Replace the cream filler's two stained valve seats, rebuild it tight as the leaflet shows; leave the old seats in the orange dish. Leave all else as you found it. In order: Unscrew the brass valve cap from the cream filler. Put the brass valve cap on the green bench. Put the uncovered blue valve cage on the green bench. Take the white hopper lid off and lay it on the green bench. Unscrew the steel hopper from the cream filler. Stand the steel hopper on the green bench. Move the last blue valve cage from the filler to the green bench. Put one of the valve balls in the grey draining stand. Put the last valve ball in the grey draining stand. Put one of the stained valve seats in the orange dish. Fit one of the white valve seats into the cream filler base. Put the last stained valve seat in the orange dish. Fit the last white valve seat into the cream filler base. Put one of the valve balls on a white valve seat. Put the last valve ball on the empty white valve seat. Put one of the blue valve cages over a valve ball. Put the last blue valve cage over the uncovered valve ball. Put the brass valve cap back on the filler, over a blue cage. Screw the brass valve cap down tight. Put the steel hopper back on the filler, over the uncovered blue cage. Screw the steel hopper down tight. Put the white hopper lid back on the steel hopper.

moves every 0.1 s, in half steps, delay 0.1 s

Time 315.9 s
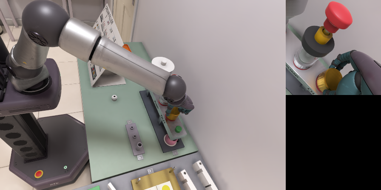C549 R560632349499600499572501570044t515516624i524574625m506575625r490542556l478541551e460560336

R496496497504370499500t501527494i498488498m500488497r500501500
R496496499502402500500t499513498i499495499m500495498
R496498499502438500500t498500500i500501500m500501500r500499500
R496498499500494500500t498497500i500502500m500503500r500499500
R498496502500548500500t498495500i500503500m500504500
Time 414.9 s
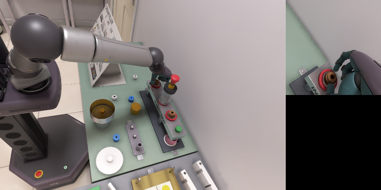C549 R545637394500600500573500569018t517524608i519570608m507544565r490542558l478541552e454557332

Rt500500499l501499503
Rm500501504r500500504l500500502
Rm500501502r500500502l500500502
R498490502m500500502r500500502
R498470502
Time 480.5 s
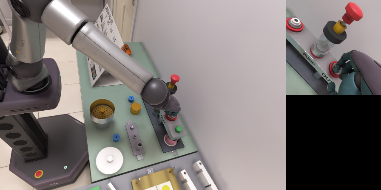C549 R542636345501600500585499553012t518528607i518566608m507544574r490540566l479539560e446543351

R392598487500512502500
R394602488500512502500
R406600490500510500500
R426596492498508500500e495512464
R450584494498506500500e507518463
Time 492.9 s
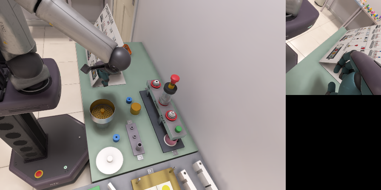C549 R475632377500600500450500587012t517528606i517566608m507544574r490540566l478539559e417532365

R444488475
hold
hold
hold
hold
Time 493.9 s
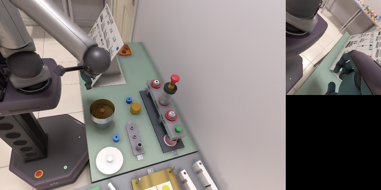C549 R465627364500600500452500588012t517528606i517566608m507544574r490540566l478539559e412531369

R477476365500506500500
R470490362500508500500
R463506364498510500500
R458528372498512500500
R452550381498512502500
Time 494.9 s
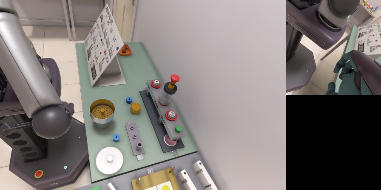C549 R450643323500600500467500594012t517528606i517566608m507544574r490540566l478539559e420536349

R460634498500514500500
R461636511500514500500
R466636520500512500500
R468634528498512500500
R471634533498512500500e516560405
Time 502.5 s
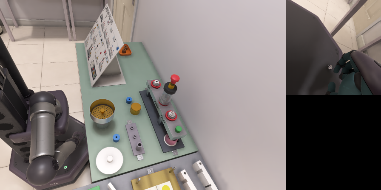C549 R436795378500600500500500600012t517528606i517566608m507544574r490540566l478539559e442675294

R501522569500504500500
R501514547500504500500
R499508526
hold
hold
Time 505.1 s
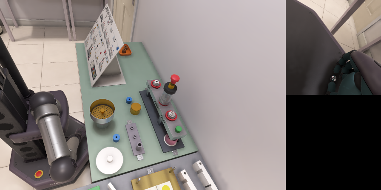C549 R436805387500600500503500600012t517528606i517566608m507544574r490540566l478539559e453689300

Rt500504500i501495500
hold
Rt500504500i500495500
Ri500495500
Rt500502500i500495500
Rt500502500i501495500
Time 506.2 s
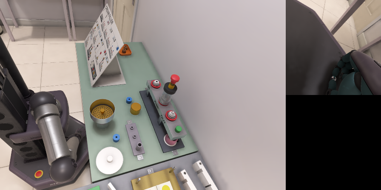C549 R437805387500600500503500600002t518533606i519557608m507544572r490540564l479539558e453689300

Ri501495498m500500497r500500497l501500497
Rt499502499i500496499m500500497
Rm500500497r500500497l500501498
Ri500497498r500501498
hold
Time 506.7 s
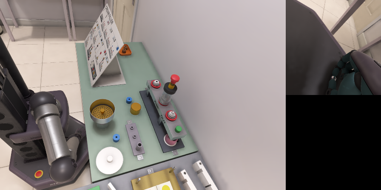C549 R436805387500600500503500600002t518534606i518557609m507544568r490540560l479540555e453689300

hold
R500494500
R500490500
R500482500
R500476500
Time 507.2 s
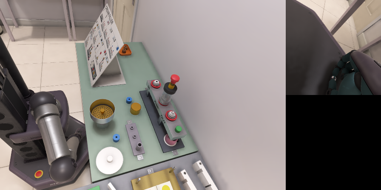C549 R437804387500600500503500600002t518534606i518558608m507544568r490541560l479540554e453688300

R500470500
R500466500
R498474500
hold
hold
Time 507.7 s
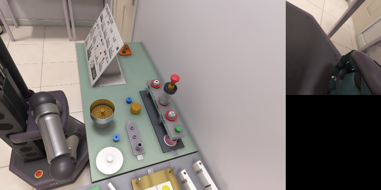C549 R437798387500600500503500600002t518534606i518558608m507544568r490541560l479540554e454683300

hold
hold
R499490485500488500500
R498480469500476500500
R495470450500462500500
R494466438500456500500
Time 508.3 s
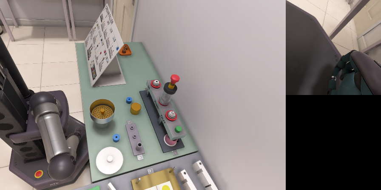C549 R436796383500600500494500600002t518534606i518558608m507544568r490541560l479540554e453677300

R494464427498454500500
R495464422498456500500
R494466417500462500500
R494468413500466500500
R495472411500474500500
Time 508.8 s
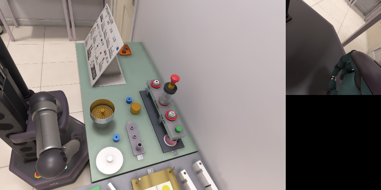C549 R435789369500600500467500594002t518534606i518558608m507544568r490541560l479540554e445663297

R495474411500478502500
R495476411500486502500
R497480412500490502500
R497482412498498500500
R497486412498502500500
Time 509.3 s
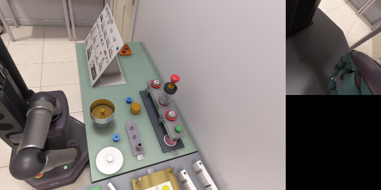C549 R434785352500600500457500590002t517534606i518558608m507544568r490541560l479540554e430655294

R497488420500506500500
R497492430500508500500
R499496453
R499498473
hold
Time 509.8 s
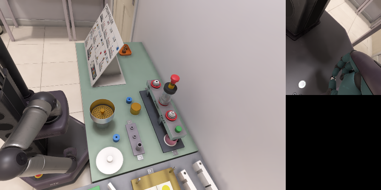C549 R434784339500600501460500592002t517534606i518558608m507544568r490541560l479540554e419652293

hold
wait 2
R500498502e498498498
R500490502e498492498
R500480502e498482498
R500468500e500468498
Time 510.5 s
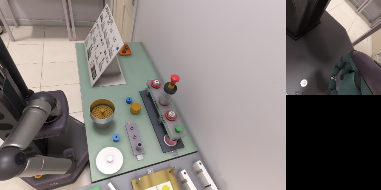C549 R434783339500600500461500592002t517534606i518558608m507544568r490541560l479540554e419651292

R500456500e500456500
R500444500e498444502
R500432500e495434503
R500430502e495432503
R500434500e498434502
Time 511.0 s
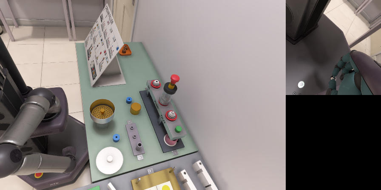C549 R434773339500600500461500592002t517534606i518558608m507544568r490541560l479540554e418641293

R500440500e500440500
R500440500e500440500
R500440500e500440500
R500442502e500442500
R500444502e500444500
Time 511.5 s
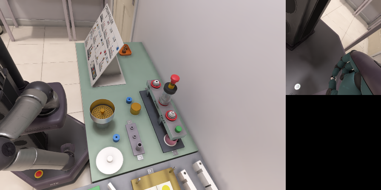C549 R434761339500600500461500592002t517534606i518558608m507544568r490541560l479540554e418629293

R500446502e500446500
R500446500e500446500
R500446500e500446500
R500446500e500446500
R500446500e500446500
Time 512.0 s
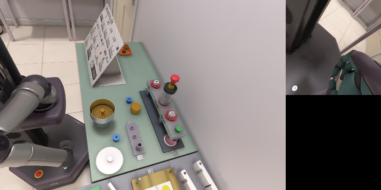C549 R434751339500600500461500592002t517534606i518558608m507544568r490541560l479540554e418619293

R500446500e500446500
R500448500e500448498
R500442502e500444500
R500444502e500444498
R500442502e500442500
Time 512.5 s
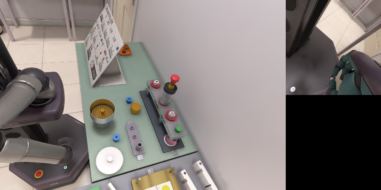C549 R434741339500600500461500592002t517534606i518558608m507544568r490541560l479540554e418608293

R500444500e500444500
R500444500e500444500
R500442500e500442500
R500442502e500442500
R500444502e500444500
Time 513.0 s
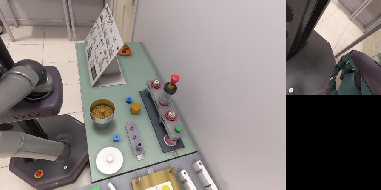C549 R434730339500600500461500592002t517534606i518558608m507544568r490541560l479540554e418598293

R500450502e502450498
R500460500e505458497
R500472500e505472497
hold
hold
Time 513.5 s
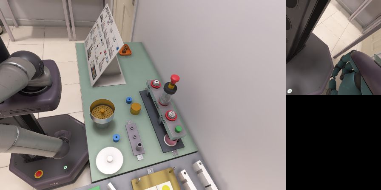C549 R434722339500600500461500592002t517534606i518558608m507544568r490541560l479540554e419590292

hold
hold
R504480489500496500500
R511462474500492500500
R520436451500486500500
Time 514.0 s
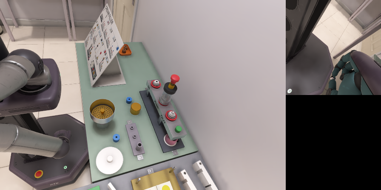C549 R435719338500600500459500591002t517534606i518558608m507544568r490541560l479540554e418588293

R529416436498482500500
R533402427498480500500
R537394424500478500500
R537390424500478500500
R541388426500480500500i501495497r500501500
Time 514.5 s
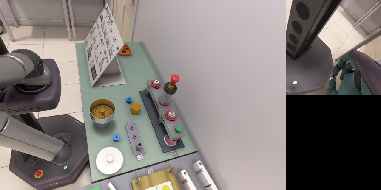C549 R441702324501600500448500585002t517534606i518558608m507544568r490541560l479540554e414574299

R540386430500482502500
R544384433500484502500m500500499r500501499l500500499
R545382437500488500500t500503499i501494497m500500498l500501499
R546380442500490500500r500501498l500501498
R549378448m500501498e495456536
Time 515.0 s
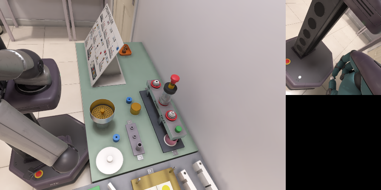C549 R449680311500600500440500580002t517533607i518557608m507544566r490542559l478541553e413563307

R551376457i501495497e498460532
R554376466500502500500
R556374474500506500500
R560374487500512500500
R563374502500516500500
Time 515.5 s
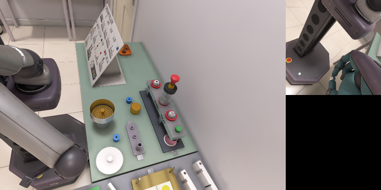C549 R459656304500600500441500580003t517533607i518557608m507545565r490542558l478541552e413555314

R566378519500524500500
R567382533500530500500
R568390550500536500500
R567398562500542500500
R569406577500546500500
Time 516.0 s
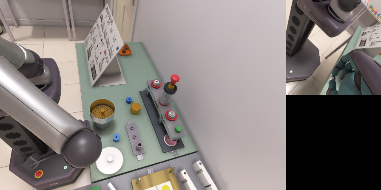C549 R472634310500600500457500590003t517533607i518557608m507545565r490542558l478541552e415548323

R569414587500548500500
R567424597500550500500
R568434603500552500500
R566442609502552498500
R566448611502552498500
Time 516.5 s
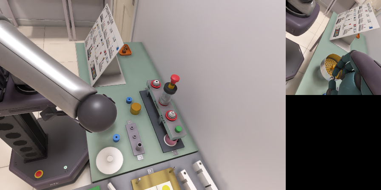C549 R485620328499600499489501599003t517533607i518557608m507545565r490542558l478541552e416541335

R566456613500552498500
R565462615500554498500
R567468617500554498500
R569472617502552498500
R571476618502552498500
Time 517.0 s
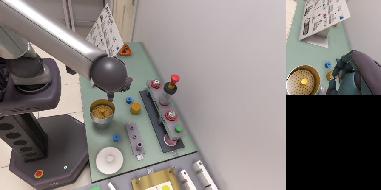C549 R498613350500600499524501597003t517533607i518557608m507545565r490542558l478541552e415535348

R573482616500552500500
R577488615500552500500
R579494615500550498500
R584500612500548498500
R587506607500548498500
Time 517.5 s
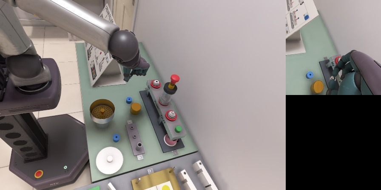C549 R513611372499600500554501584003t517533607i518557608m507545565r490542558l478541552e418533356

R592516602500546498500
R596526594500546498500
R602538585501542496500
R604552571500538498500
R602570552500532498500
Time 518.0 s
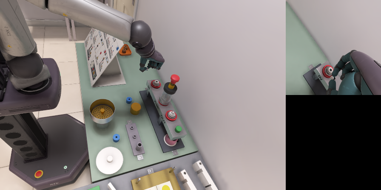C549 R531616390499600500576501564003t517533607i518557608m507545565r490542558l478541552e430536356

R593584536498526498500
R571586520498518498500
R547578509498512498500
R524554501
Ri501496498
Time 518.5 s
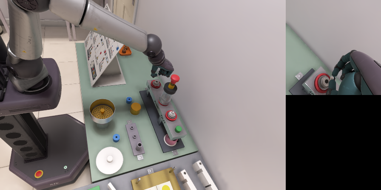C549 R545630395499600500584500554003t517533607i518557608m507545565r490542558l478541552e446542356

Rt500502499i500497499m500499501l501500501
R498504498m500499502r500499501l501499501
Rr500499502l501499502
Ri501497498
hold
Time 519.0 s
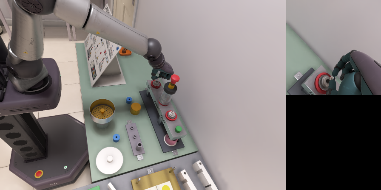C549 R545632394500600500584500554002t517533607i518557609m507544567r490541560l479540554e447542356

hold
hold
R496498497
hold
hold
hold
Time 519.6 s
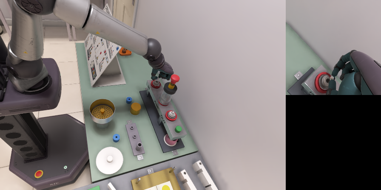C549 R545632394500600500584500554002t517533607i519557608m507544567r490541560l479540554e446542356

hold
R500510500
R500520500
R500528500
R498528500i500498499m500500501
R498520498t500501500i500499500
Rt500499500i500501500m500500499
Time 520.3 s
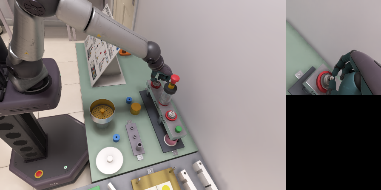C549 R545636394500600500584500554002t517533607i519557608m507544567r490541560l479540554e448543355

Rt500496500i500503500m500500499
R498500500t500494500i500505500
Ri499508499m500500504r500500502l500500502
Rt500499499i499506499m500500506r500500503l500499504
Ri499503499r500501503l500499504
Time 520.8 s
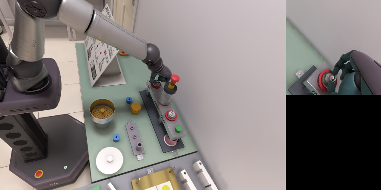C549 R545637394500600500584500554011t517527607i518564608m507544568r490541561l479540555e449543355

Rt500501500m499500504r500500502
R498496500r500500502l500500502
R498482500
R498468498m500500501
R502458492r500499501
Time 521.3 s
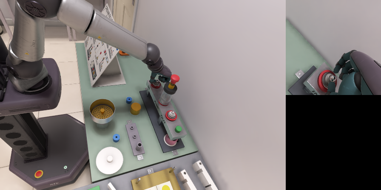C549 R545636394500600500584500554011t517528607i518566607m506544574r490541564l479539559e448543355

R503458482
R507478475
R508498471r500499501
R507508477
hold
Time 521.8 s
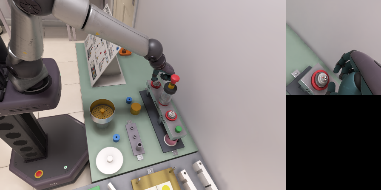C549 R546631391500600500584500554011t517528607i518566607m506543574r490540566l479539560e447543354

hold
hold
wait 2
Rt500498504i499504506m500500504
Rt500487513i498516515m499503520
Rt501473517i502530517m498524542
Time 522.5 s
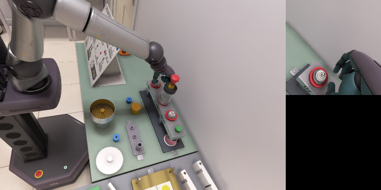C549 R547632389500600500584500554017t517525612i516571615m506543580r490540566l479539560e447543354

Rt499465512i504533509m500555545
Rt499472504i507522502m499554530
Rt497484499i505508500m502541510
Ri504504500m501518501
Rm501508500
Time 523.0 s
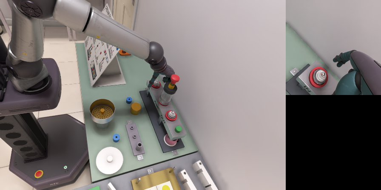C549 R547632389500600500584500554096t515488623i523604625m506604626r490540566l479539560e447543354

hold
R498496500500498500500t500505501i500494500m500495499
R496482499t500511501i500488500m500488499e495500493
R492466500500494500500t500515501i500488500
R470454506500486500500t500513500i500488500m500488500
R445454512500476500500t500512500i500487500m501487500
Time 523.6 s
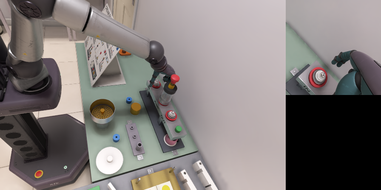C549 R546629390500600500583500555078t515500624i524592625m506595625r490540566l479539560e445542353

R414470512500466500500t500513500i500487500m501488500
R393494506500460500500t500512500i500490500m500488500
R391528495500456500500t500505500m500495500
R397558484500456500500t500503500m500495500
R413586475500454500500t500499500m500499500
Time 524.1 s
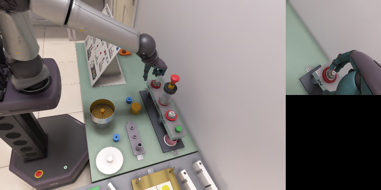C549 R530627391500600499568500573048t515515624i524577625m506579625r490540566l479539560e435539348

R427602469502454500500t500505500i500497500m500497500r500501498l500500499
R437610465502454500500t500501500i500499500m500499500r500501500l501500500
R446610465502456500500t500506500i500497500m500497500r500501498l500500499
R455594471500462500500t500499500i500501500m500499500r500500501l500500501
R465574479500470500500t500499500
